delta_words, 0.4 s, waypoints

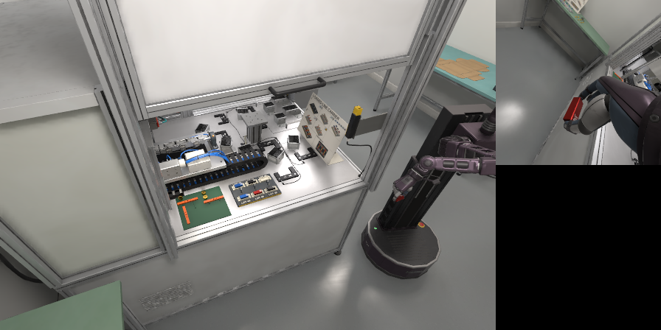R 708 1020 843, 0 100 -1, -91 -1 -40, 25, tips 13 13 104, 13 63 105, 6 38 53, -8 36 47, -18 35 43. Base. Camera 1252, 0 69 72, 100 0 0

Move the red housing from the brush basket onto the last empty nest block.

R away 1 tipaway 0 close 15t501515498i501486497r500499501l501498501 B540470469
